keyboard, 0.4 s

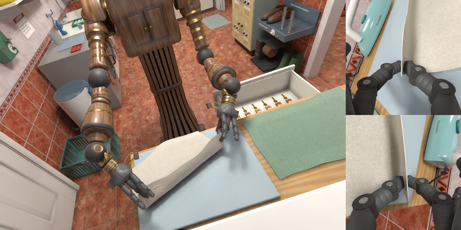R -260 665 264, 62 64 -45, 38 -75 -54, 0, tips 0 -5 145, 23 78 145, 0 8 148, -23 84 143. L 49 666 467, -36 42 -83, -38 75 54, 0, tips 0 7 146, 23 -77 145, 0 -5 148, -23 -87 141. Camera 934, -17 71 68, 97 23 0

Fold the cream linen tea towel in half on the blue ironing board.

R> a29 f7 w32 i10 q4 j2 L> a35 f10 w44 i3 j2
